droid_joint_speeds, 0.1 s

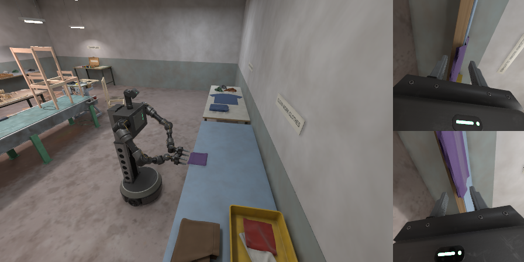R joints 41 22 -91 76 55 -39 -41, 683 -162 0, 99 1 -17, 17 0 99, 52. L joints 60 -4 -129 58 42 -70 0, 681 -15 0, 99 1 -16, 16 0 99, 51. Torso joints 725. Base. Camera 1001 -1485 1180, -13 85 -50, 99 17 2

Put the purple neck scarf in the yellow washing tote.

[0.01, -0.09, 0.01, -0.26, 0.01, 0.18, 0.10, 0.54, -0.07, -0.09, -0.04, -0.33, -0.01, 0.15, 0.10, 0.55, 0.000, 0.000, 0.000, 0.00]
